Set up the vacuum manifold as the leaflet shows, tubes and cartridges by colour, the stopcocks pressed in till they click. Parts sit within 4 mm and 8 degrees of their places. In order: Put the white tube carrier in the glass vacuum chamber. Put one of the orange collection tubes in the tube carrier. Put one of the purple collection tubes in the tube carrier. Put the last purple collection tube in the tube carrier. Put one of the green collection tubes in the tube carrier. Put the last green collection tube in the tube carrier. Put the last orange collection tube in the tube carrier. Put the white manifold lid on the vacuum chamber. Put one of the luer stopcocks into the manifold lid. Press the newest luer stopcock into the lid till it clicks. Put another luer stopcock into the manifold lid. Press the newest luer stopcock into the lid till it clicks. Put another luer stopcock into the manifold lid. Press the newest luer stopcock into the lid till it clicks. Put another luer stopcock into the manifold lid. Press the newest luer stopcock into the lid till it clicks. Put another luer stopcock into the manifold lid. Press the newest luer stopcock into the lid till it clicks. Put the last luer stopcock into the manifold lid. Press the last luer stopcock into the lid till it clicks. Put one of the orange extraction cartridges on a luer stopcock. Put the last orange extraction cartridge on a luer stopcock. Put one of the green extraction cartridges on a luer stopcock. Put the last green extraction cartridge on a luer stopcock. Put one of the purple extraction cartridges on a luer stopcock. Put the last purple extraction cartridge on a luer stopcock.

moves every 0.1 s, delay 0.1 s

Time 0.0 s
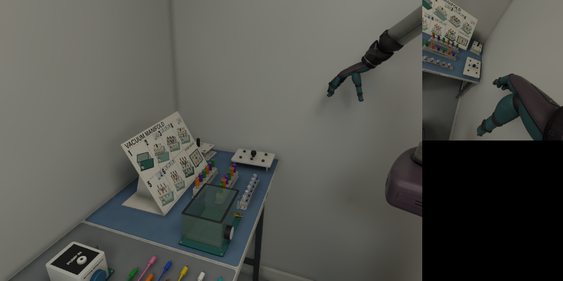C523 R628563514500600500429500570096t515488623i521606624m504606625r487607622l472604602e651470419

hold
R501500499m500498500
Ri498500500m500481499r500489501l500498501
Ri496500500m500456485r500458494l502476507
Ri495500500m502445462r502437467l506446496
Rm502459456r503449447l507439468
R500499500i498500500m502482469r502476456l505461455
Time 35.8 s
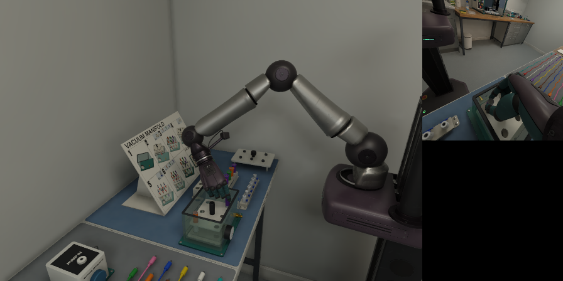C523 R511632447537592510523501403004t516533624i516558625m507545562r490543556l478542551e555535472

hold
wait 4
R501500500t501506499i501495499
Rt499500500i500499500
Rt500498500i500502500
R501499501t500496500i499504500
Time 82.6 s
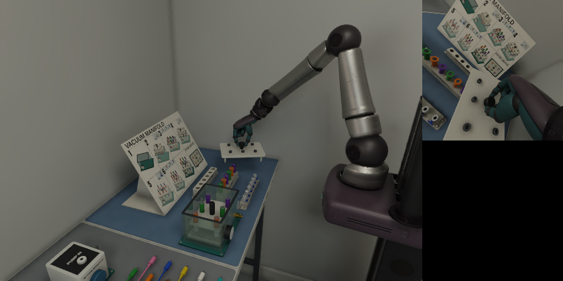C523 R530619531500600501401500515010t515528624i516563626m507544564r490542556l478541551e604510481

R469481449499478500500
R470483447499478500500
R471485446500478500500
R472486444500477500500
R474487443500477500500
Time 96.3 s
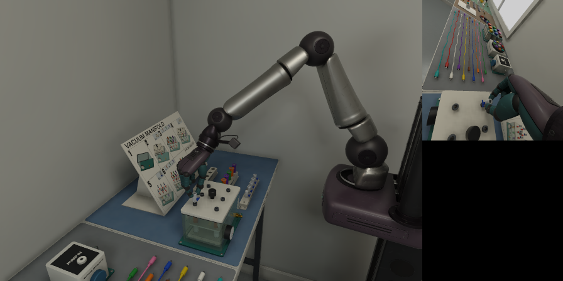C523 R484615429499600497420498440002t516533624i516557625m507544563r490542556l478541551e576514463

hold
hold
hold
hold
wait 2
R501500500502500500500
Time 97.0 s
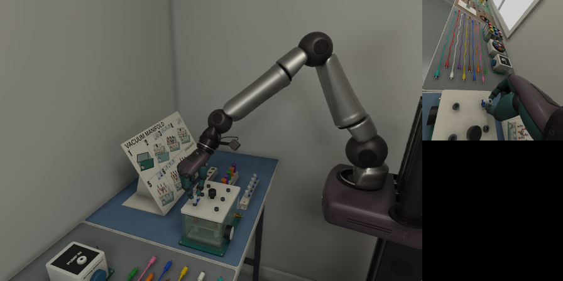C523 R484616429499600497420498440002t516533624i516557625m507544563r490542556l478541551e576515464

R501500499503499500500
hold
R501499500
hold
hold
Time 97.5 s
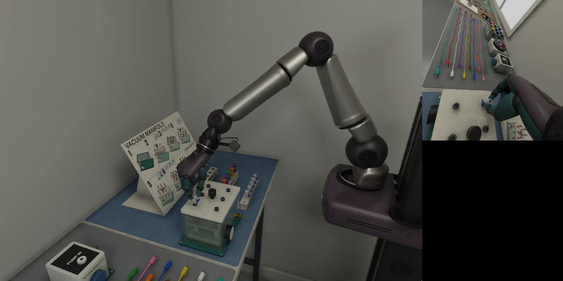C523 R484617428500600500421500439002t516533624i516557625m507544563r490542556l478541551e576514462

hold
Rt500504499i501496499
R501500500t500500501i500499500
Rt500498500i500502500
Rt500496500i499504500
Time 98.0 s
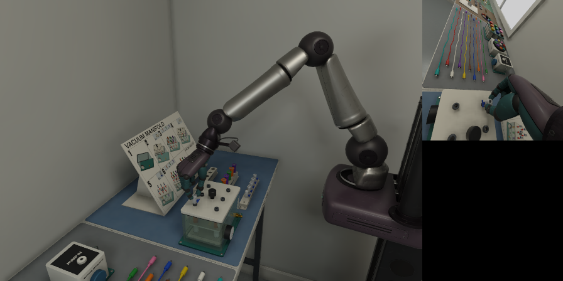C523 R484617428500600500421500439004t515532625i516557625m507544563r490542556l478541551e576515462

R502496501
R502492501i499504500m500500501r500500501
R503488502i500504500m500499505r500498503l501498502
R504487502m500499504r500498506l500498505
R508489505m500498505r500499504l500499504
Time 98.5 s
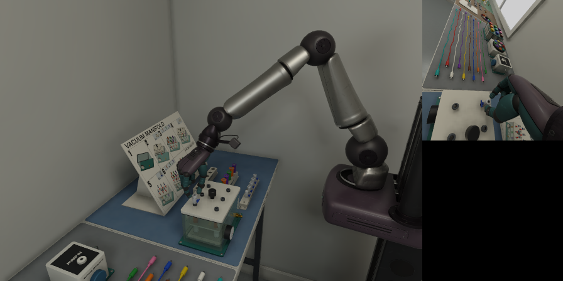C523 R485614429500600500421500439010t515529624i515563625m507544566r490541558l479540552e577514462

R511493507m499500506r500500503l500500503
R512497508r500500502l501500502
R511500507500500499500i500501500r500500502
Ri499501500m500501502r500500502l501500502
Rr500500502
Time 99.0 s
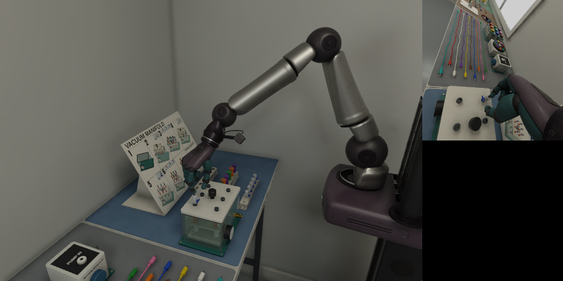C523 R488612431500600500421500439011t515528624i516565625m506543573r490540563l479539557e581512462

R502499501r500500502l500500502
R502499501r500500502
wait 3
R502501501
R503503501
R503507501
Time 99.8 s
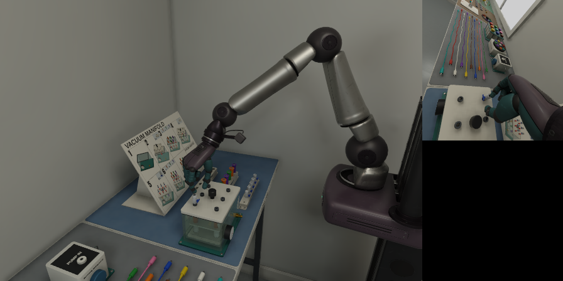C523 R489613432500600500421500439011t515528624i515566625m506544574r490540566l478539559e581512462

R502510499
R501512499
R502515499
R503514499
hold
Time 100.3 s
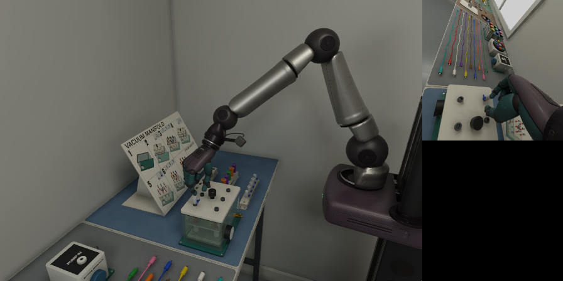C523 R488614431498600500421499439009t515528624i516562624m506544574r490540566l478539559e580512463

R504513500501500498500i499505502
Ri499506503
Ri499507503
Ri499509503
Ri499510503
Ri499510503
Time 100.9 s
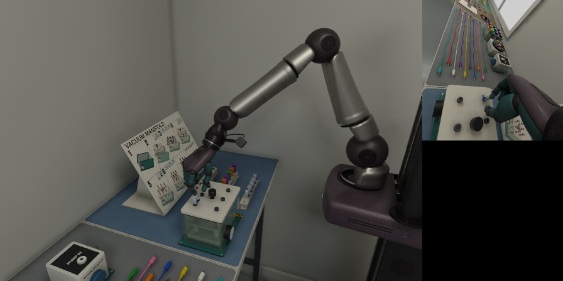C523 R488614431497600500420498440009t515528624i516561624m506544574r490540566l478539559e580512463

Ri499511503
R504512501i499512503
R504505502i499512503
R504496503i499513503
R506490505i499512503
R509487509
R519488518i500500499
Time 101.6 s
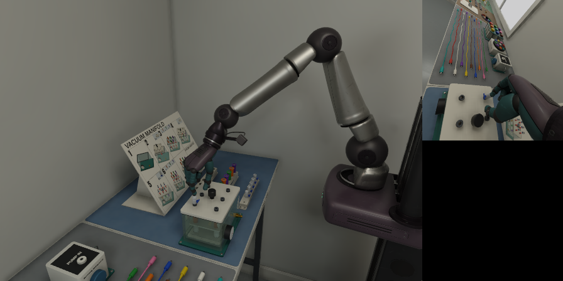C523 R489613432500600500421500439014t515528624i515572627m506544574r490540566l478539559e582512463

R529493529i500493498
R538500538i501492498
R541507543
R543513544i500497499
R542517544
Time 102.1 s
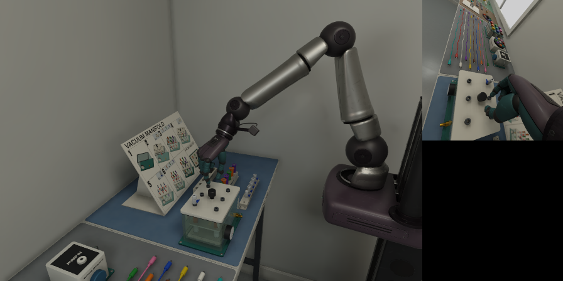C523 R501611445500600500421500439012t515528624i515567626m506544574r490540566l478539559e593508466

R542520544e518499513
R541523543500499500500e515501514
R540527542
R538531540
R535536537
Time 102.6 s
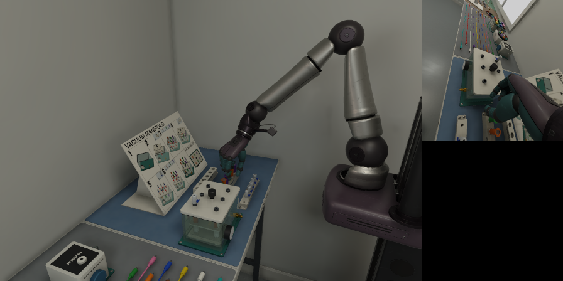C523 R519621464499600500421500439011t515528624i515565625m506544574r490540566l478539559e601508472

R531541533
R523544524
R515544515
R508537507
R504527503
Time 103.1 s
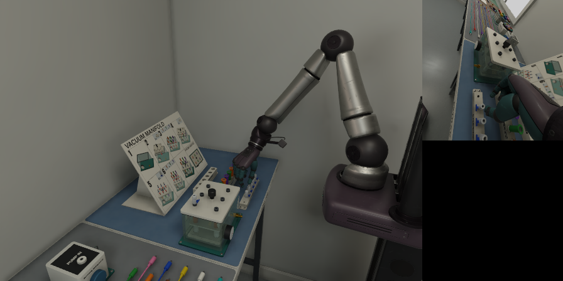C523 R531639477500600500421500439011t515528624i515565625m506544574r490540566l478539559e602515489

R502514501
hold
hold
R500500499
hold
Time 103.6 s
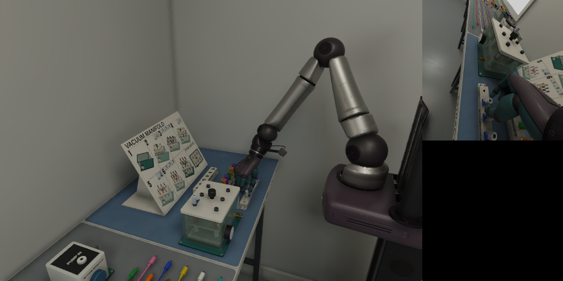C523 R532646478500600500421500439011t515528624i515565625m506544574r490540566l478539559e600520496

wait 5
R501500499
hold
hold
hold
Rt499504500i500496500
R500500499
Rt500504500i501496500
Rt500504500i500495500
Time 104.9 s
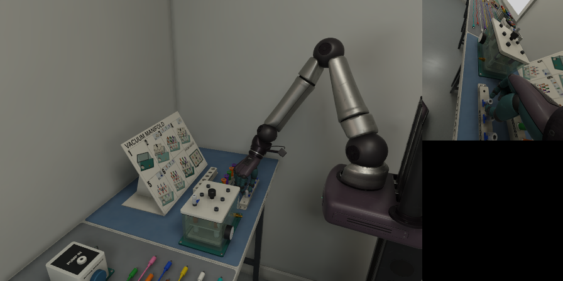C523 R532646478500600500421500439007t515531624i515563625m506544574r490540566l478539559e600521496

R501500500t500504500i500496500
Rt500504500i500495500
Rt500502499i500498499
R501499500t501506498i501494498m500500498r500500498l500500499
R501492499t501508497i501492497m500500497r500500497l501500497
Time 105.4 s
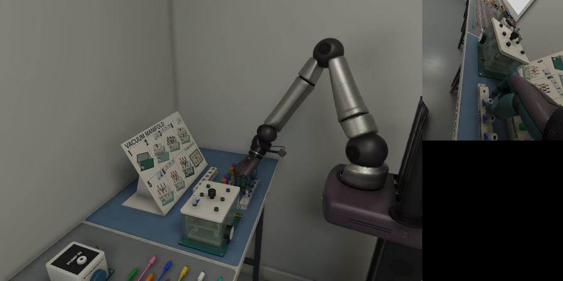C523 R532646478500600500421500439002t515534625i516559626m506544574r490540566l478539559e599521496

R501482499
R498467497t501508498m500500497r500500497l501501497
R494456494m500500497r500500497l501501497
R487448486m500500497
R481447478m500500497r500500497l500500498
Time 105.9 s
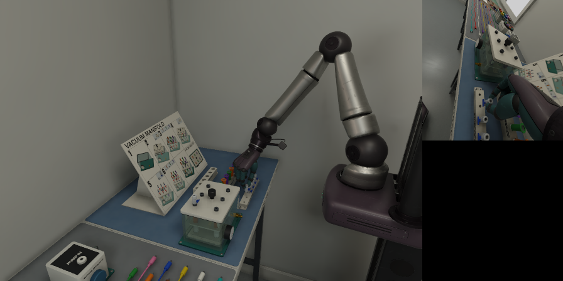C523 R531637477500600500421500439001t515535624i516558625m506544570r490540561l479540555e602514488

R474451469
R470458462m500500497r500501497l500500498
R467467456
R466474452m500500497l500501498
R467481447
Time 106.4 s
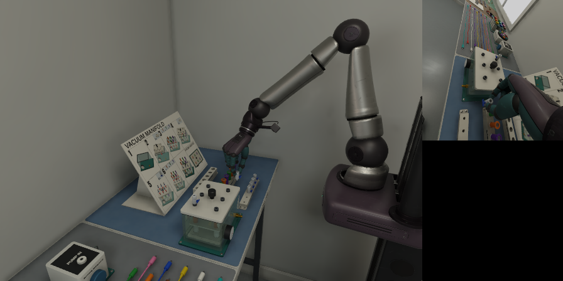C523 R519616463500600501421500438001t515535624i516559625m507544566r490541558l479540552e603506470

R469486444m500501498r500501499l500501499
R473492442
R476497441500501500500
R482501443m500500499r499501499l500501500
R487504448
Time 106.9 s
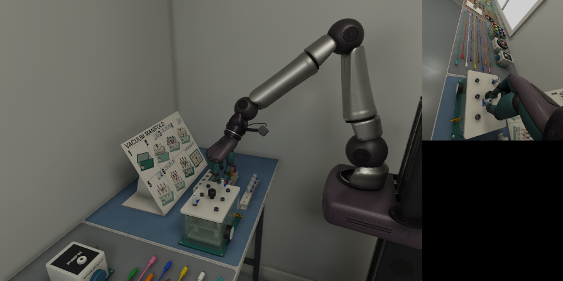C523 R505611439501600501421501439002t515535624i516559625m507545563r490542557l478541551e596506463

R493506460500500501500
R497507473
R500505487
hold
hold
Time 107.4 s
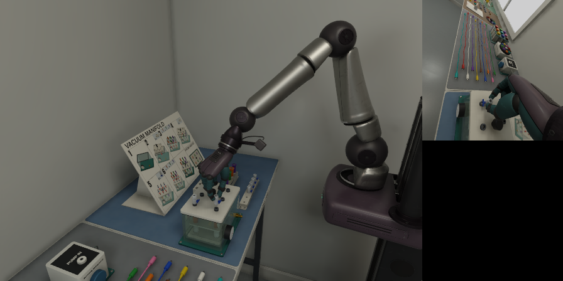C523 R501614422500600501421501439002t515535624i516559625m507545563r490543556l478542551e589508459

hold
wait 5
R502498501
hold
hold
R502499501
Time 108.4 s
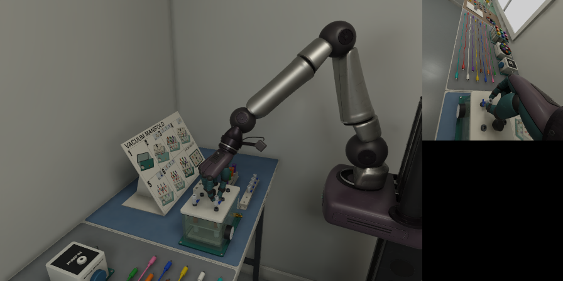C523 R501614422500600501421501439002t515535624i516559625m507545563r490543556l478542551e589508459

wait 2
R502500501498497502500
R502501501497494503500
R502503502497494502500
R502504501498497501500
R502506500
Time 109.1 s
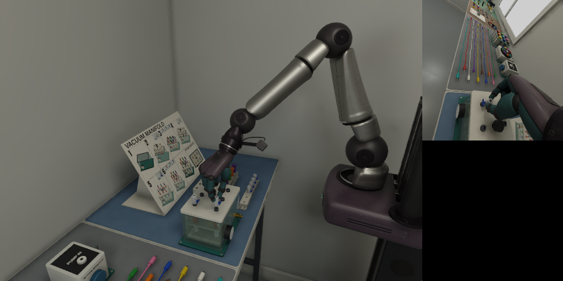C523 R501614422498600498424497435002t515535624i516559625m507545563r490543556l478542551e588509463

R502507500
hold
hold
hold
hold
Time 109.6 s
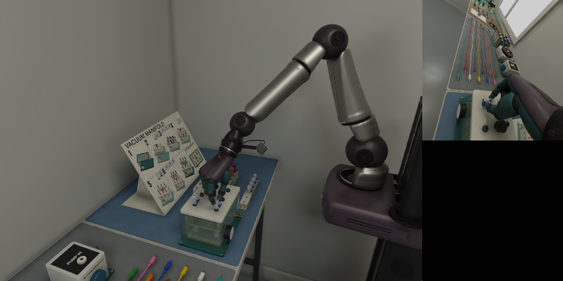C523 R501617422498600497424497435002t515535624i516559625m507545563r490543556l478542551e587510465

hold
hold
hold
R501500500t500504499i501496499
Rt499500500i500499500
Rt500498500i500502500
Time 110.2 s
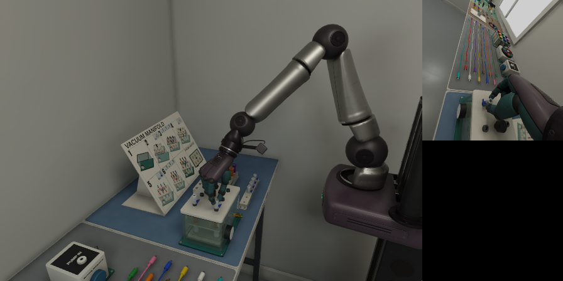C523 R501617422498600497424497435002t515535624i516559625m507545563r490543556l478542551e586510465

Rt500496500i499504500
R502496500t500495500i499506500m500500502r500499502l500499501
R502492501t500495500m500497504r501497503l501498505
R503488501t500497500m500499505r500498506l500499503
R504487503m500498505r500499504l501499506
